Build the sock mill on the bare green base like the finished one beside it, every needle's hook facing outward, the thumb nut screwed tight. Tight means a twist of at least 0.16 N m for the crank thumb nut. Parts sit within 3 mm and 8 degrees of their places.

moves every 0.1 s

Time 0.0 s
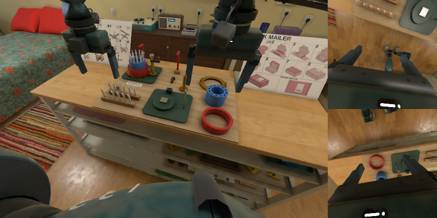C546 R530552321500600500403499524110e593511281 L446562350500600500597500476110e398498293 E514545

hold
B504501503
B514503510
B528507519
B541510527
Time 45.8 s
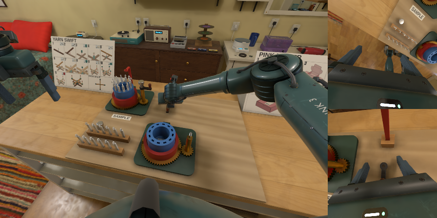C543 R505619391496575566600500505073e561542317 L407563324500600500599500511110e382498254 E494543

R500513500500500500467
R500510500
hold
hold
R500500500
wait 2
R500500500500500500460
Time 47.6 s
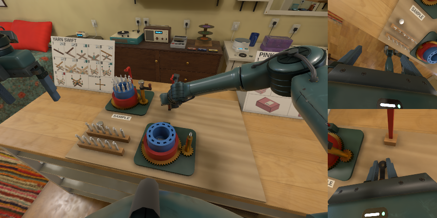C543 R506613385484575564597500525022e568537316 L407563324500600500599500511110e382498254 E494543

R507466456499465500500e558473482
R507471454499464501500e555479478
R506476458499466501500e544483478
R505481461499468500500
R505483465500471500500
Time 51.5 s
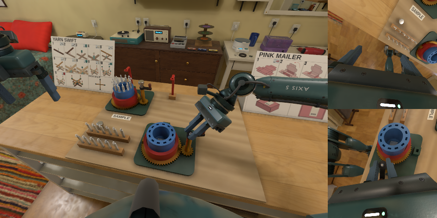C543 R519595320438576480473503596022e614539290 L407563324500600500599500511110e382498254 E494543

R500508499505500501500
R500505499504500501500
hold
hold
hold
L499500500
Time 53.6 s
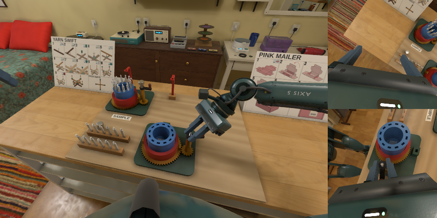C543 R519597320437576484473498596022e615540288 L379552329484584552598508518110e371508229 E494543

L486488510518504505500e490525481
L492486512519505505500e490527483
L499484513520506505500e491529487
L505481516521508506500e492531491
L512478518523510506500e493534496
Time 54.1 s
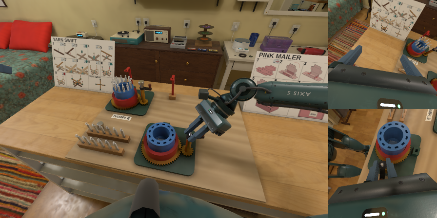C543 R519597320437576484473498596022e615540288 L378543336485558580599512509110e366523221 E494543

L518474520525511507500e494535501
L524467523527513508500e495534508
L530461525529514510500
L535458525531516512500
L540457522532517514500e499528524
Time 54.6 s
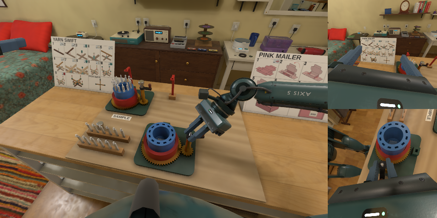C543 R519597320437576484473498596022e615540288 L393525349503509600595529494110e364543227 E494543

L545460518531518515500e501516524
L552464512530520518500e503515527
L558475507528521521500e505517530
L562484502526521523500e506513530
L567492497524523525500e507508531
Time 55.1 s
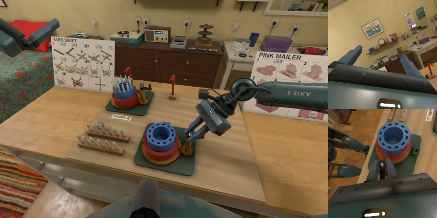C543 R519598319437576484473498596022e615540288 L423510353544469584573567486110e366551242 E494543

L569503493522524528500e508504532
L568516491520524531500
L563526489519523532500
L556537489517523534500e511497530
L546545491514521536500e512495529
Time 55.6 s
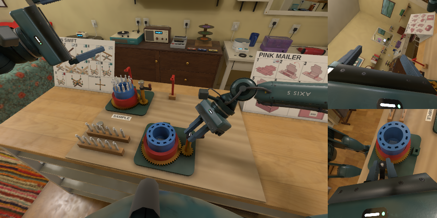C543 R519597320437576484473498596022e615540288 L456523348588486546518598495110e371551259 E494543

L534551494511519536500
L522556496508518537500
L511557499505517537500
L500555501503514536500
L490552503502512536500
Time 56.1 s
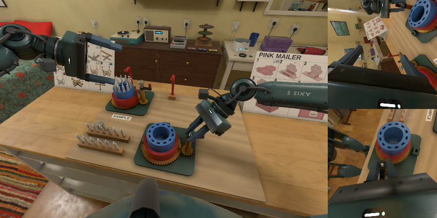C543 R519598319437576484473498596022e615540288 L464551347588543520454588510110e378545272 E494543

L481548504501511535500e514488519
L475541505499509534500e514489517
L470534505498507532500
L466526505498505530500
L464520505497503529500
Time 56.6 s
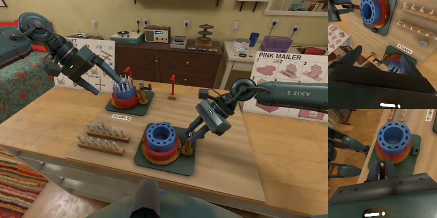C543 R519598320437576484473498596022e615540288 L449570350551586508414549518110e384538280 E494543

L465514505497502527500
L467508504497501524500
L469504503497500521500e510491509
L472500502497500518500e509493508
L477498501497500515500
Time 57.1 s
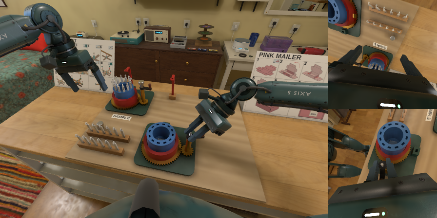C543 R519597319437576484473498596022e615540288 L432572352514599502402513517110e389532285 E494543

L480497501498499513500
L484497501498499510500
L489498500498499507500
L494499500
hold
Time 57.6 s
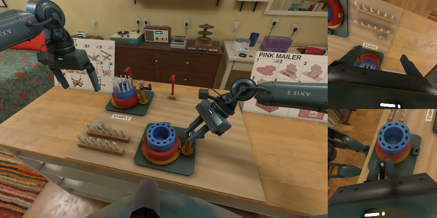C543 R519597319437576484473498596022e615540288 L426571352500600500401500515110e391529286 E494543

hold
hold
R500501499500500500512 L500506500500500500460
L500515500500500501460
L500533500500500501460
R500499500 L500550501501500500460
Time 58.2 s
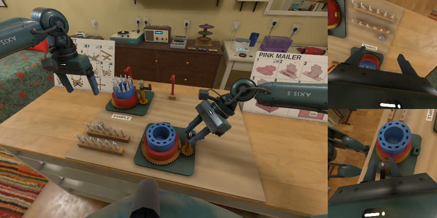C543 R519598319437576484473498596034e615540288 L426578352499600500401499515087e391532286 E494543

R500491501 L500561500500500500460
R501481501 L500563500500500500468
R508468501501500497500 L501560499
R518459503502500493500e506479490 L501552500
R532462504503500488500e508478486 L500538500
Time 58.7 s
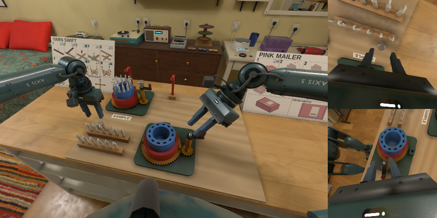C543 R523585320440579485473498596034e617534286 L426609352500600500401500515046e391545286 E494543

R544472505503500485500e510484483 L500523500
R554479506504500483500e511490481 L500510500
R560482507505500480500e510491481
R562483508505500478500
R562484508505500478500
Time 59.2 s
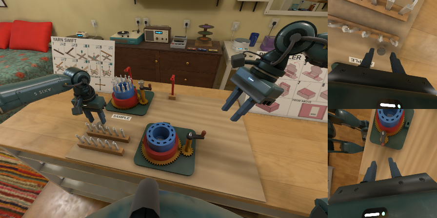C543 R551573323468595492473499596034e623528276 L426615352500600500401500515046e391548287 E494543

R562485508505500480500
R560487507504500482500
R553492506503500485500
R543498505503500488500
R529505504502499492500
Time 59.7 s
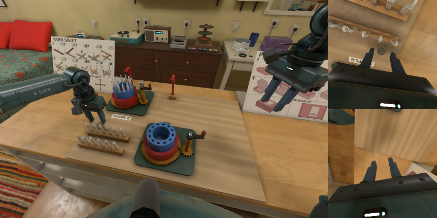C543 R579568326497600499473500596034e626530269 L426615352500600500401500515046e391548286 E494543

R516508502
R507507501500500498500
hold
hold
hold
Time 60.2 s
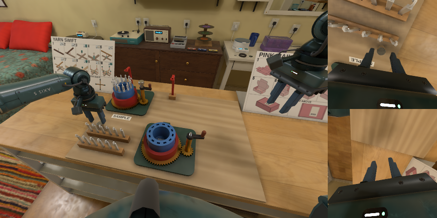C543 R584570326501600500473500596034e627531267 L426615352500600500401500515046e391548286 E494543

L501503500
L502507501
L502511501
L501514501
L501513500
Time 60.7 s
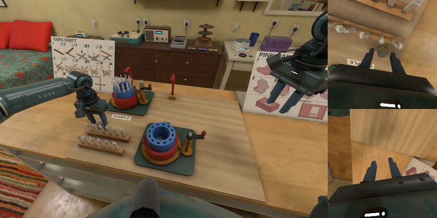C543 R584570326501600500473500596034e627531267 L427620352499600500401499515046e392550287 E494543

L500510500
L500506500
hold
hold
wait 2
L500500500500499499460
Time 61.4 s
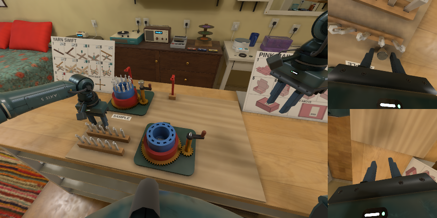C543 R584570326501600500473500596034e627531267 L427622352500600500401500515046e392551287 E494543

L500500500500499500460
L500500500500500500460
L500500500500500500467
hold
hold
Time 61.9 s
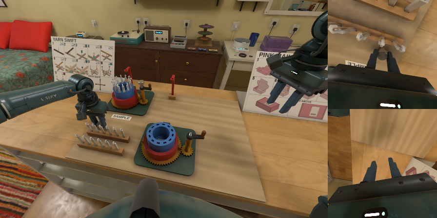C543 R584570326501600500473500596034e627531267 L427622352500600500401500514026e392551287 E494543

L501495499
L502487499500499500500
L510478497500497500500
L523471492500495500500
L536469488500493500500
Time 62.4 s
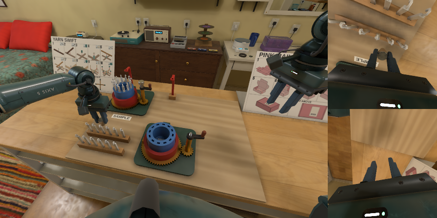C543 R584570326501600500473500596034e627531267 L433612350500600500400500509026e392548287 E494543

L545472485500491500500
L550476484500489500500
L552478483500488500500
L553479482500488500500
L553479482499487500500e525488517
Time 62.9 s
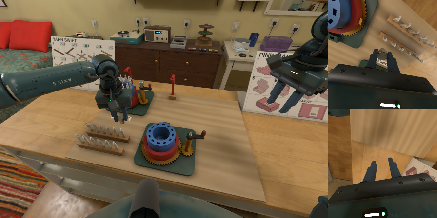C543 R584570326501600500473500596034e627531267 L460600341500600501401500489026e400543293 E494543

L553480482499486500500
L553480483500486500500
L554480482500486500500
L553479482500487500500
L553479482500487500500
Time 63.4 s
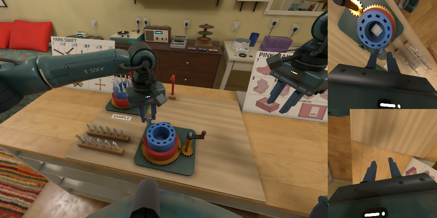C543 R584570326501600500473500596034e627531267 L486591332500600500406500467026e417537301 E494543

L553480483500487500500
L552481483500488500500
L551483483500490500500
L546487485500492500500
L540493487500493500500
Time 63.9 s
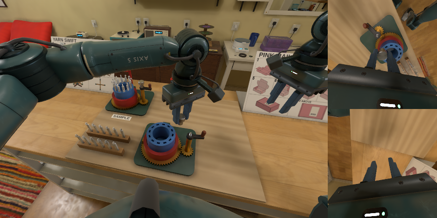C543 R584570326501600500473500596034e627531267 L515581323499600500415499448026e440532305 E494543

L530500490500495499500
L517507494
L507509498
L502505500
hold
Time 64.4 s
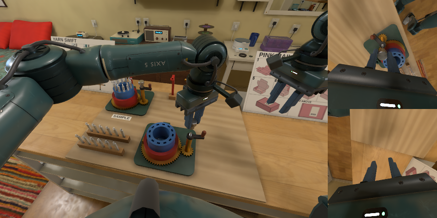C543 R584570326501600500473500596034e627531267 L521584321500600500417500445026e448532305 E494543

hold
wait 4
L500505499501500500500
L501510498502500500500
L501513498
L500512499
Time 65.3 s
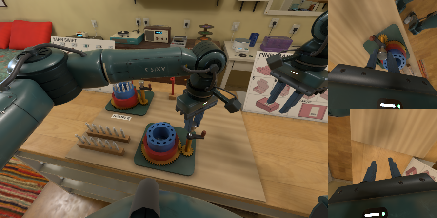C543 R584570326501600500473500596034e627531267 L522587320500600502417501445026e448534305 E494543

L500509500
L500507500
L500506500
L500505500
L500503500
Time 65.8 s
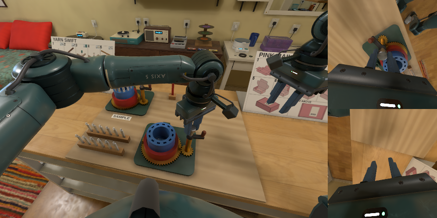C543 R584570326501600500473500596034e627531267 L522591320500600502416501445026e447536305 E494543

hold
hold
L500502500
L500504500500504500500
L500504500500524500500
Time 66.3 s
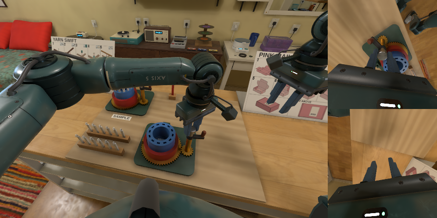C543 R584570326501600500473500596034e627531267 L522592320500600502413501450026e448536305 E494543

L500502500500547499500
L500502500500559499500
L500502500500562499500
L500502500500562499500
L500502500499562499500
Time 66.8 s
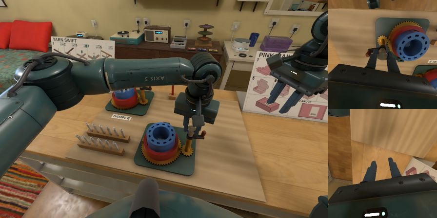C543 R584570326501600500473500596034e627531267 L522592320501600501414500550026e447537305 E494543

L500502500499562499500
L500502500499562499500
L500502500499562499500
L500502500499562499500
L500502500498562499500
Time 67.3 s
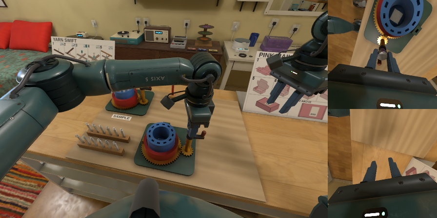C543 R584570326501600500473500596034e627531267 L522592320501600500507500600026e447538305 E494543

L500501500498562499500
L500501500498562499500
L500501500499562500500
L500501500499562500500
R500500500 L500501500499562500500
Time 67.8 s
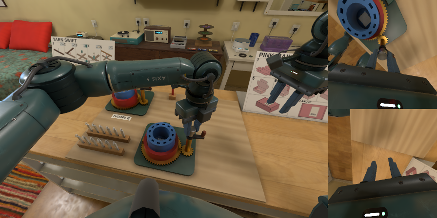C543 R584570326501600500473500596034e627531267 L522592320500600498593501537026e448539305 E494543

L500501500500561500500
L500501500500561500500
L500501500500562500500
L500501500500561500500
L500501500500561499500
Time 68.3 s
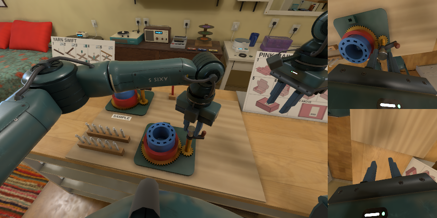C543 R584570326501600500473500596034e627531267 L522592320498600500575502434026e449539305 E494543

L500501500500558499500
L500500500500537500500
L500500500499515500500
hold
hold
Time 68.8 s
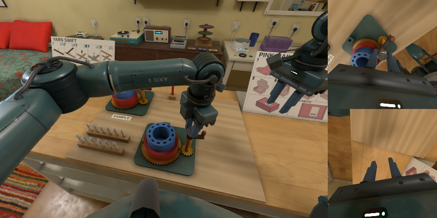C543 R584570326501600500473500596034e627531267 L522592320498600501539502408026e449539305 E494543

L500501500500475500510
L500501500500451500509
L500501500500440500500
L500501500500439500500
L500501500500439500500
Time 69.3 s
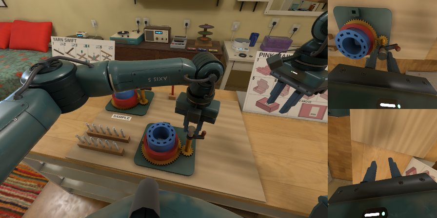C543 R584570326501600500473500596034e627531267 L522592320499600499596501472026e449539305 E494543

L500501500500438501500
L500501500500439501500
L501499500500439500500
L500499501500439500500
L500500501500440500500
